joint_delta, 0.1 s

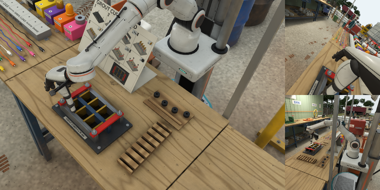R joints -2 44 70 -65 84 84, 756 -119 100, 3 -2 -100, 0 -100 2, 136, tips 22 -15 175, 34 148 177, 9 146 178, -14 57 93, -30 55 85. Torso joints 493. Base. Camera 1090 584 1011, -50 -40 -77, -69 72 7

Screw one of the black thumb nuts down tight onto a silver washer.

Rt500499500i500500500m500504500r500500500l500500500 B500500500
